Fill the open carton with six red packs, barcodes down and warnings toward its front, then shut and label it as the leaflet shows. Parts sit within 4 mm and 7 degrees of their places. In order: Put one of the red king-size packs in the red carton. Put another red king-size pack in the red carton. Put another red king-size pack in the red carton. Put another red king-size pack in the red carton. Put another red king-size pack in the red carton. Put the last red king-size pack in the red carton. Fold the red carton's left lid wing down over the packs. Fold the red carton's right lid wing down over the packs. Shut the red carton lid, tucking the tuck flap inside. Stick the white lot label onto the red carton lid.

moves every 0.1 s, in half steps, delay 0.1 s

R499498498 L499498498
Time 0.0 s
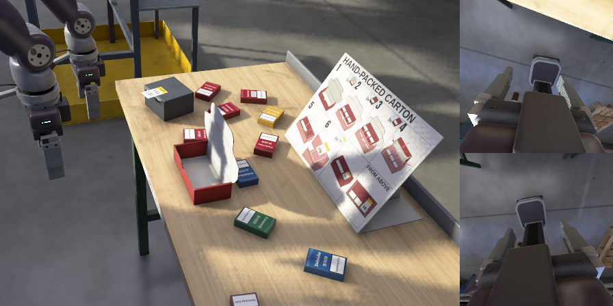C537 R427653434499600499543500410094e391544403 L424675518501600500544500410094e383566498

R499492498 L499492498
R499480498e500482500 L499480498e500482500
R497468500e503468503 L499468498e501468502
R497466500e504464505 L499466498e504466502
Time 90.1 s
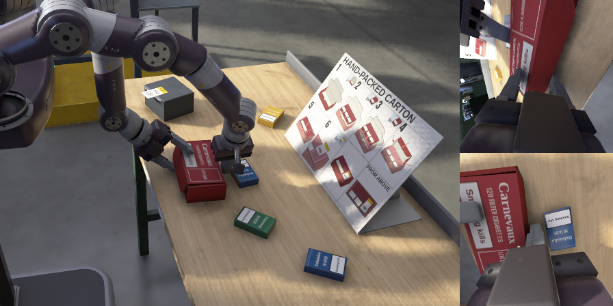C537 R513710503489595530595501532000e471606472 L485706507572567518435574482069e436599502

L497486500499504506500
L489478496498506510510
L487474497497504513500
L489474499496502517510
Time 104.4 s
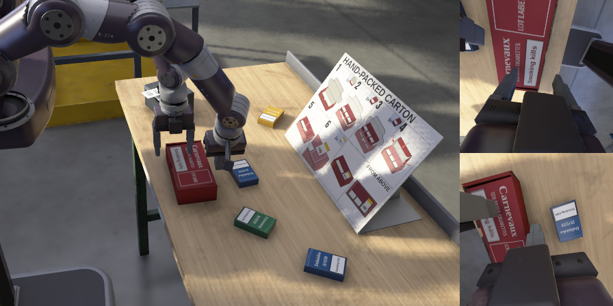C537 R508701498490595530597503524000e468592470 L479696508501600500403501478074e444576520

R501456463456498485500 L408456592496484485460
R502466467456498485500 L410456598497482484468
R503480479471498490500 L414454600497478484500
R501492492486498496500 L418450599499474483500
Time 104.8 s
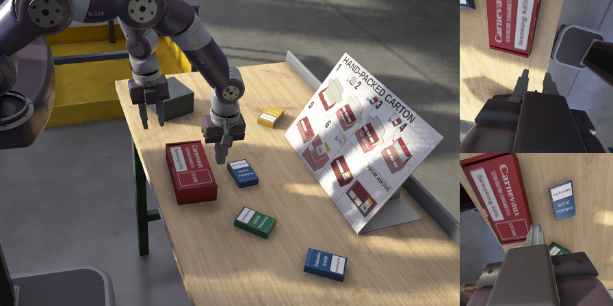C537 R509693491499600503597500525000e464584474 L460687527513599497406511467030e437560533

L425448604500468482500
L429448608502462480500
L431448614503456479500
L434450617506452479500
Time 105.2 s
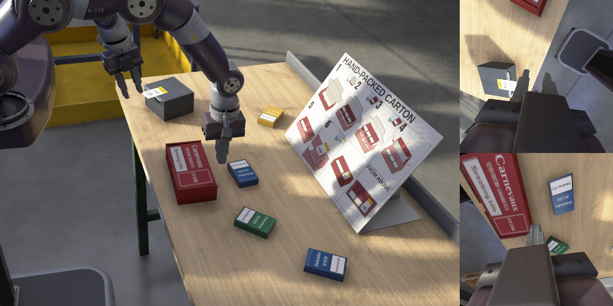C537 R509693490500600500597500526000e464584475 L445676549527596501420523445030e425550550

L436452620510450481500
L439454624513448481500
L439458626517452483500
L437462628521458485500
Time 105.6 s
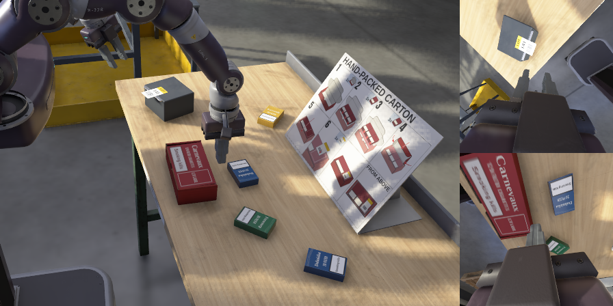C537 R509692491500600500597500526000e464584475 L432666574539591518448537423030e404544563

L437468630528468484500
L443476628533480483500
L473496605536506478500
L509520570538532471500
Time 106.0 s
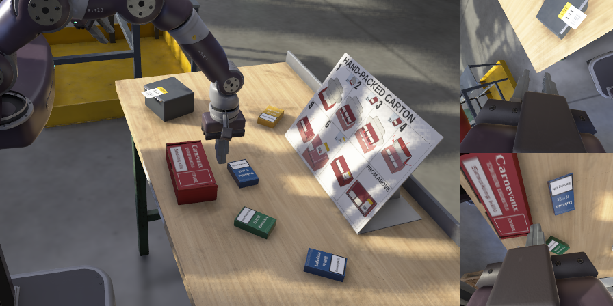C537 R509693490500600500597500526000e464584475 L420661603548577542467560427030e391548576

L544544513532554466500
L565556462523566465500
L569560420516570463500
L560560393508570462500
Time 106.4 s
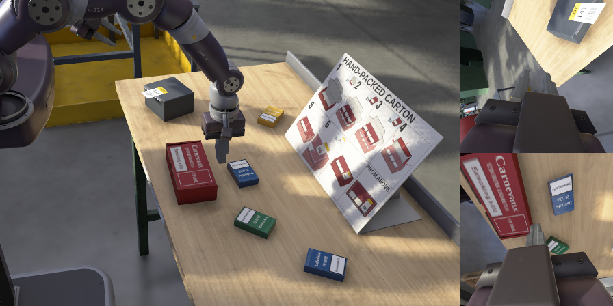C537 R509693491500600499597500526000e464584475 L432672598579555526459580456030e389573597

L544556378502568462500
L527548382498562466500
L512528420496542477500
L503512463
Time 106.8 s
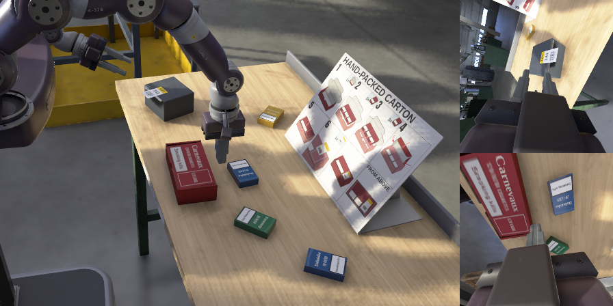C537 R509693491500600500597500526000e464584475 L439682578593536491463588471030e389597605

L500502487500506497500
Le491492461
Re500500500 Le491488461
hold
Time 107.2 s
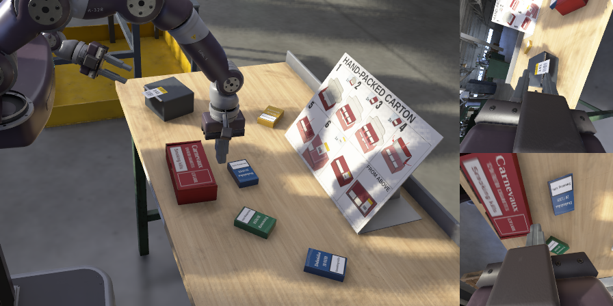C537 R509693491500600499597500526000e464584475 L440683576593534487464589473030e389597602

hold
hold
hold
R499498498
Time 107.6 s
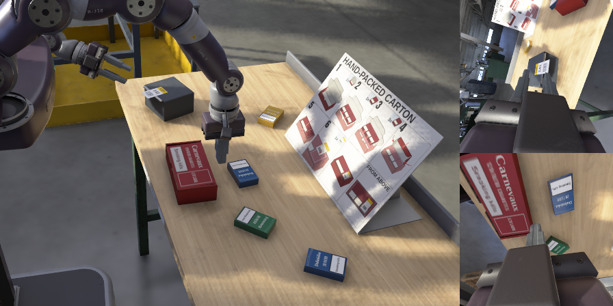C537 R509693491500600499597500526000e464584475 L440683575593534487464589473030e388597600

hold
R499498496 L499498496
R499498496
hold
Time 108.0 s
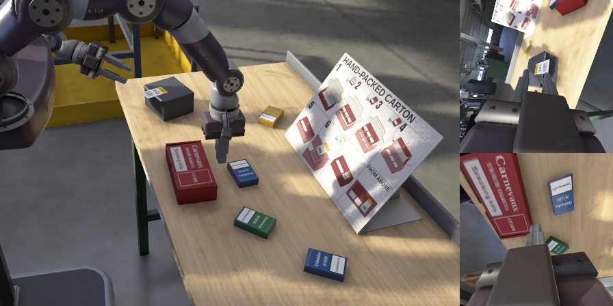C537 R509692490500600499597500526000e464584475 L440683575593534487463589473030e389597600

hold
L510526497510500484494
L522550492523500468500
L527558488527500464500
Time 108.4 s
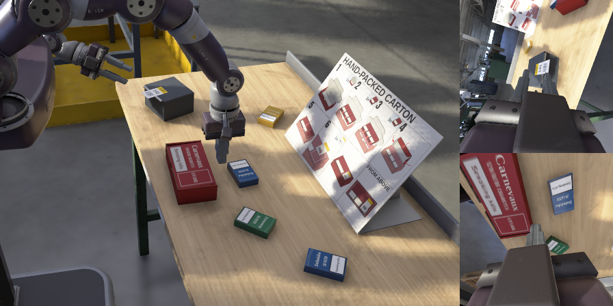C537 R509692490500600500597500526000e464584475 L442686575595528488470593477024e390608600

L529552489527500467500
L535534489519500476500
L538514489511498488500
L536504493505498496500
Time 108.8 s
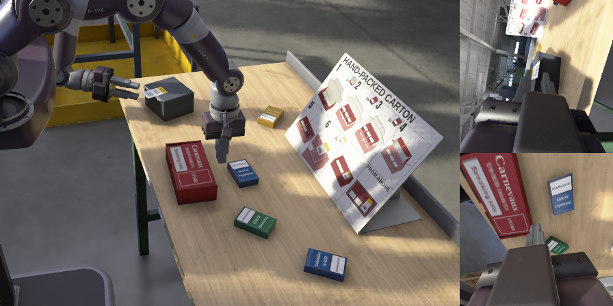C537 R509692491500600499597500526000e464584475 L449695573599509490490599493024e399625595

L529500494
L516498497
L504498499500498500476
hold
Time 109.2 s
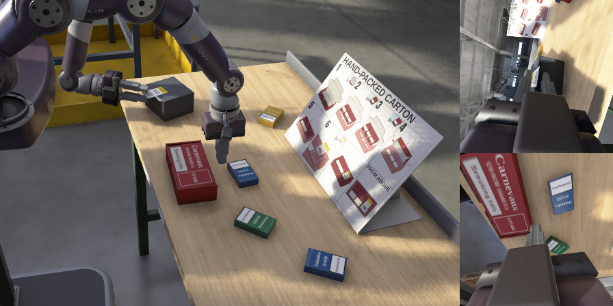C537 R509692490500600499597500526000e464584475 L454696573599508491491599494024e404625593

hold
hold
hold
hold
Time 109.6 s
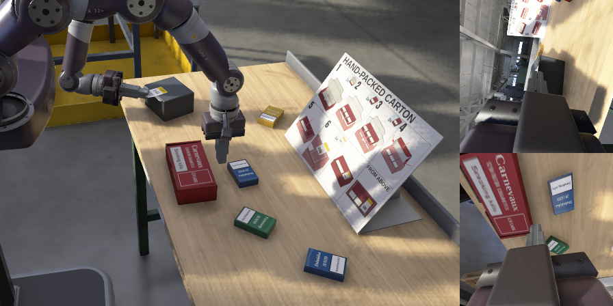C537 R509692490500600499597500526000e464584475 L454696573599508491491599493000e404625593

L497496497
L496490498
L493480498
L487466500
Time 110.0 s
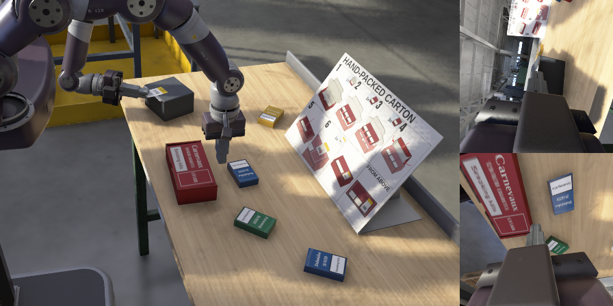C537 R509692490500600499597500526000e464584475 L454695573599508492491599494000e404623593

L488458492500502500500
L507472455500506500500
L532492416500512500500
L542504395500514500500
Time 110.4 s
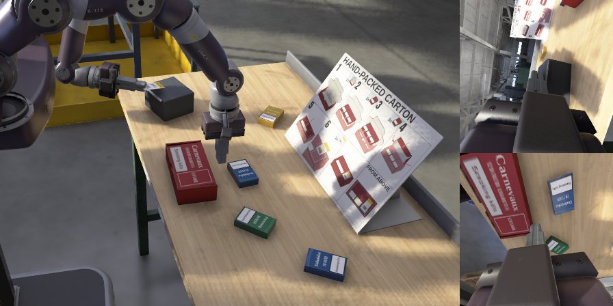C537 R509692490500600499597500526000e464584475 L454689567599509489491599494000e410619588

L541508390498514501500
L540506392498514501500
L540504394501514502500
L540506394501512502500
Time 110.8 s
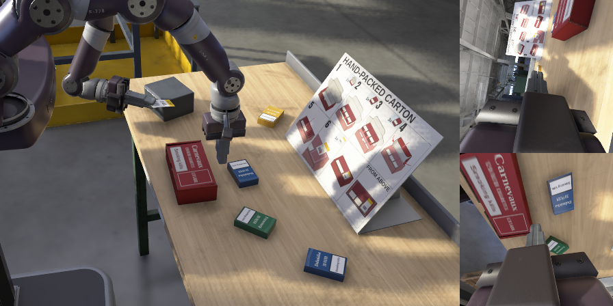C537 R509693490500600500597500526000e464584475 L464690545597510478489599494000e429620563

L540506392498512501500
L541506393498514501500
L541506393500514503500
L542506395500514503500
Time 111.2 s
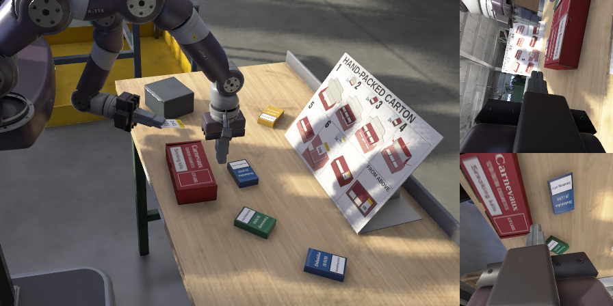C537 R509692490500600500597500526000e464584475 L473692522595510469488599495000e434620536

L540506394500514503500
L540506394500514503500
L541506396500514503500
L541506399500514503500
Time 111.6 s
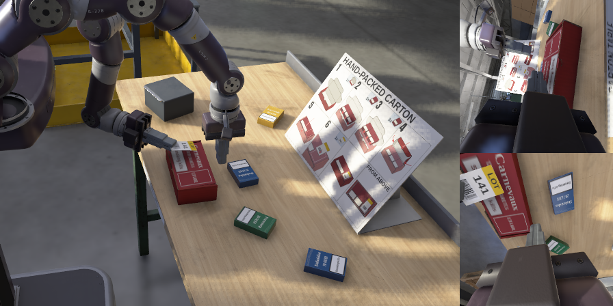C537 R509692490500600500597500526000e464584475 L482693500591511460486599495000e434619520

L534506407500512503500
L523502440501508502500
L510498474
hold
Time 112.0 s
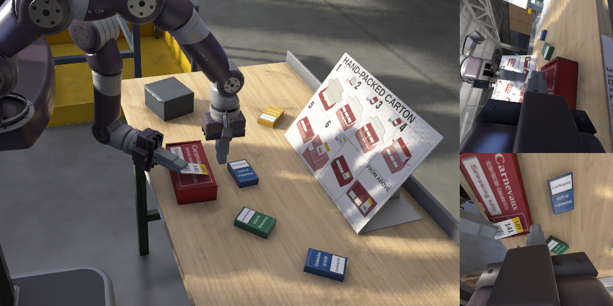C537 R509692490500600500597500526000e464584475 L489694483588512454485599496000e433619513

hold
hold
hold
hold
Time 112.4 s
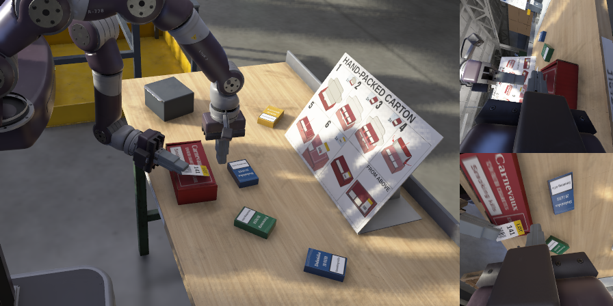C537 R509692490500600500597500526000e464584475 L489694483588512454484599497000e433619513

hold
hold
L497498503
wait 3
R486508499 L499506506498498507500
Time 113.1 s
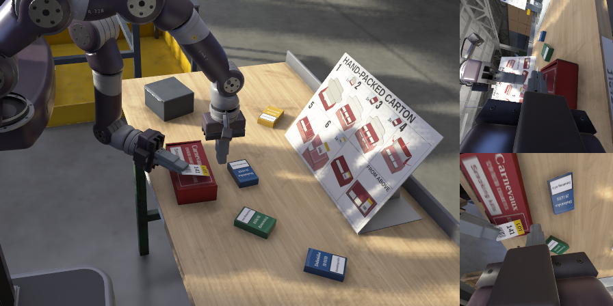C537 R509692490500600500597500526000e464584475 L489694484588512454484599497000e433619513

R475518495 L501514507496498514500
R468522493 L501516504
R469524494 L498514501
R475528495
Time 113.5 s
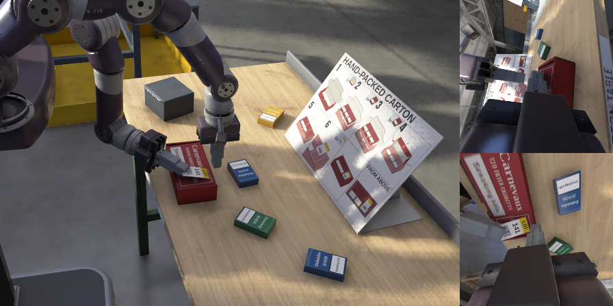C537 R505696489500600500597500526000e463584475 L489697484587517454479598495000e434620514

R482530497
R489528499
R494522499
R497512500
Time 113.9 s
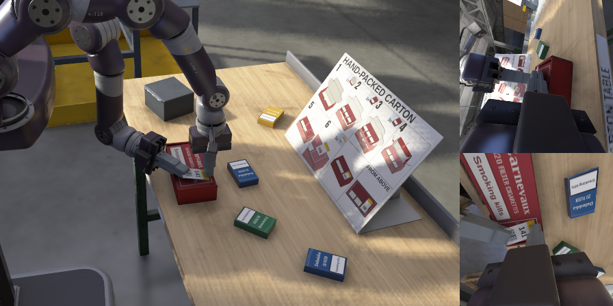C537 R502703488500600500597500526000e464588475 L489698484587517454478598495000e434620514

hold
hold
R500506500 L496494501500500500512
R502506499 L496492501
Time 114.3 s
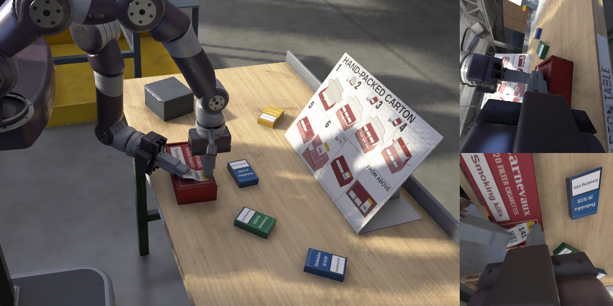C537 R501703488500600500597500526000e464588475 L490698484587517454478597495000e434620514

L496492501
hold
hold
L498498501
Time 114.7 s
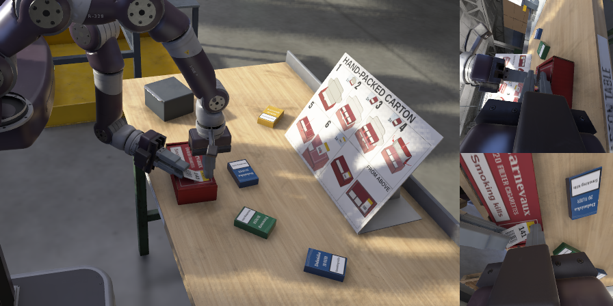C537 R502703488500600500597500526000e464588475 L489697485587517454478597495012e434619514

L482496510
L461492519
L452490524
L454488523500500500518
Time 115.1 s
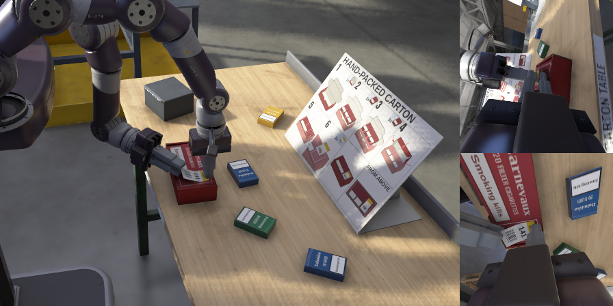C537 R502703488500600500597500526000e464588475 L484696487587517454478597495012e432617514

L464476519
R499504498 L475462513
R490494498 L479454509
R479484494 L481456508
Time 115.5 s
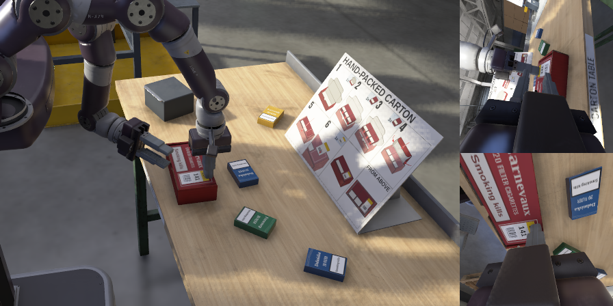C537 R502703488500600500597500526000e464588475 L477690491587518454478597495030e431611515

R467486491 L487470506
R460498489
R471510493 L497496500
R489516499
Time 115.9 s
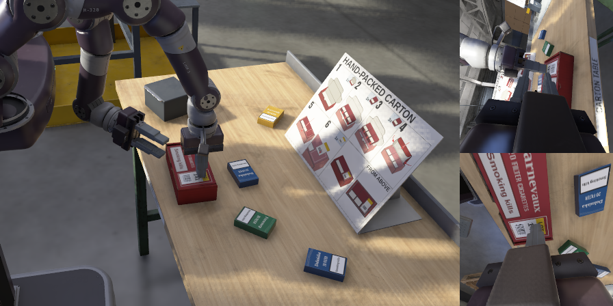C537 R495702486500600500597500526000e462584475 L475685492587517454478597495030e430608515

hold
R498502501
R492494499
R483484496
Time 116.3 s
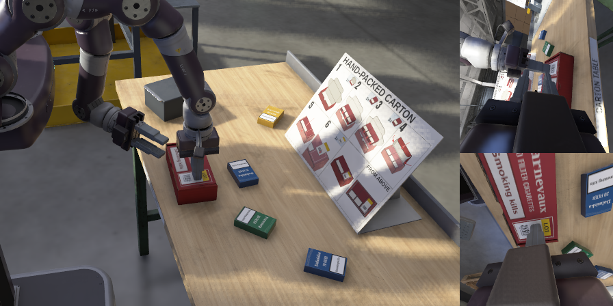C537 R494703486500600500597500526000e462585475 L475685492587517454478597495030e430608515

R471486493
R461498491
R471510493
R487516497
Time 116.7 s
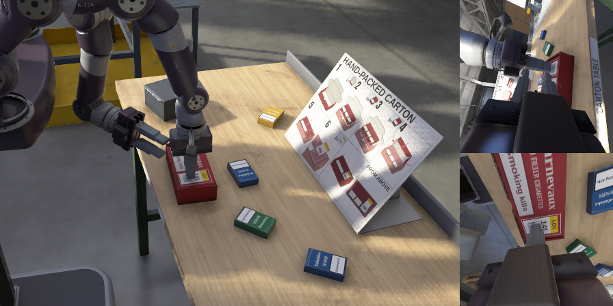C537 R488703484500600500597500526000e460582474 L475685492587517454478597495030e430608515

R498512501
R500500500
R500480500
R500454500
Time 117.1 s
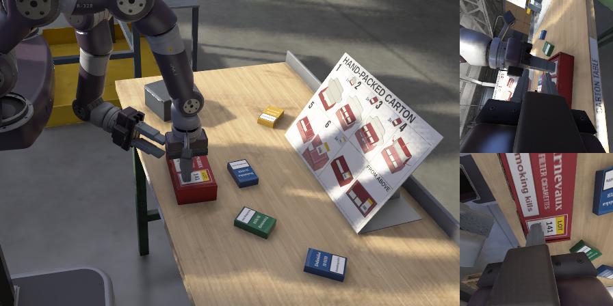C537 R488703484500600500597500526000e459582474 L475685492587517454478597495030e430608515

R501426489
R502410477500500500540
R504406468500500500540
R506414466498500501540
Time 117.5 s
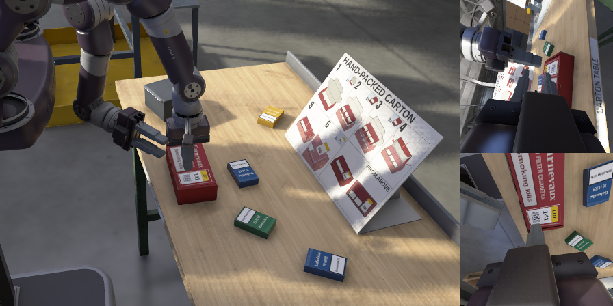C537 R489685480501600500597499526037e453568469 L475685492587517454478597495030e430608515

R505444475498500501523
R502476490
hold
R498496501
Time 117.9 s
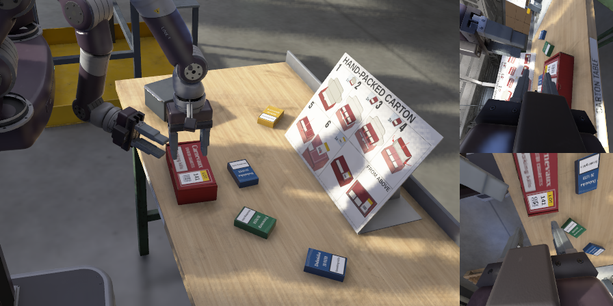C537 R490678477500600500597500526060e451564466 L475685492587517454478597495030e430608516

hold
hold
hold
hold
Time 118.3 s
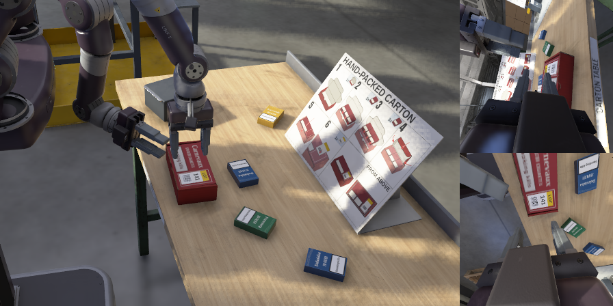C537 R490678477500600500597500526060e451563466 L475685492587517454478597495030e430608515

hold
R497500503
hold
hold
hold
